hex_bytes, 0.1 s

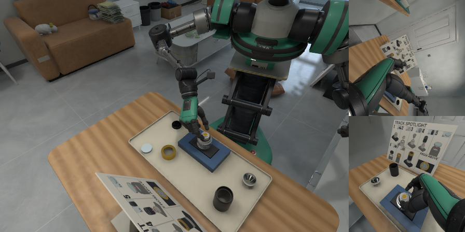R 92 549 453, 50 83 -25, -45 1 -89, 19, tips 15 23 125, 15 71 125, 6 43 71, -10 40 62, -21 39 57. L 424 333 345, -93 -17 32, 36 -32 88, 96, tips 15 12 123, 21 -106 124, 4 -106 125, -13 -107 122, -28 -104 102. Base. Camera 667, -2 71 70, 100 3 0

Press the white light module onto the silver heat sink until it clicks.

8048017FB800800800F36800800800800800800800800800800800800800800800800800800800800800000800800800800800800800800800800800800800800800800800800
